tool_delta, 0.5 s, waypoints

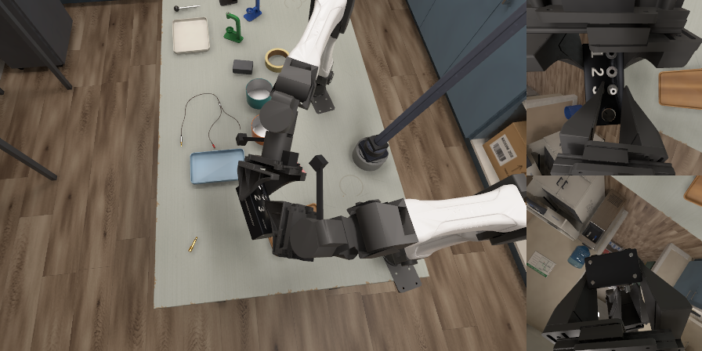R -17 640 229, -18 51 -84, 69 68 26, 58. L 31 620 200, -66 69 31, 73 68 5, 28. Camera 882, 1 92 40, 100 -1 0

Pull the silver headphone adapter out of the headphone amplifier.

R500501500500500499490 L500500500500500500474
